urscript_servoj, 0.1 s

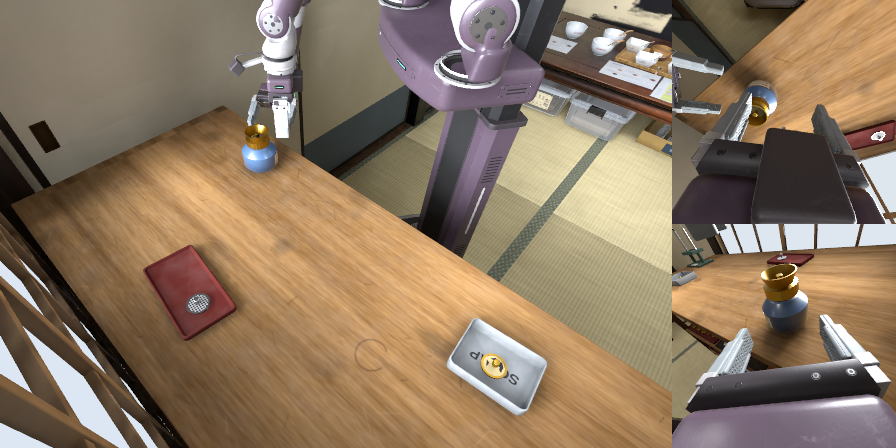R joints 17 56 72 40 -89 -73 -168, 446 -83 64, 35 90 -28, 93 -36 0, 94. L joints -18 26 31 96 0 26 -173, 420 72 174, 2 -1 -100, 18 98 0, 88. Torso joints 782. Camera 489 857 694, -17 -64 -75, -97 22 2
servoj([0.2951, 0.9861, 1.2572, 0.7010, -1.5569, -1.2770, -2.9319]) # right
rq_move(0) # right
servoj([-0.3131, 0.4519, 0.5484, 1.6764, 0.0017, 0.4472, -3.0127]) # left
rq_move(17) # left
set_torso([0.782])

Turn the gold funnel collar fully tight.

servoj([0.3153, 0.9620, 1.2629, 0.7165, -1.5817, -1.2838, -2.9275]) # right
servoj([-0.3006, 0.4266, 0.5533, 1.7033, -0.0050, 0.4494, -3.0181]) # left
